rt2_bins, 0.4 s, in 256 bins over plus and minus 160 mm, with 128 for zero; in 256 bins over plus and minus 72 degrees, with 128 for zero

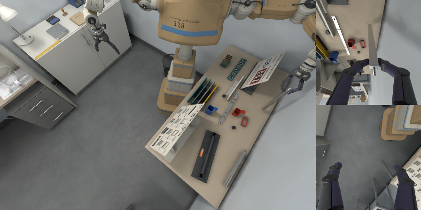R 316 -487 438, 0 0 -100, 0 100 0, 126, tips 0 -74 146, 0 74 147. L 313 657 304, 42 -15 -90, 39 92 2, 13, tips 0 27 145, 0 -3 146. Base. Camera 934 26 1149, -39 -14 -91, -22 97 -5

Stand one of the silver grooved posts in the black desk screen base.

0 128 128 128 128 128 128 0 128 128 128 128 128 128 180 80 150 130 129 129 255 128 128 128 128 129 128 128 128 128
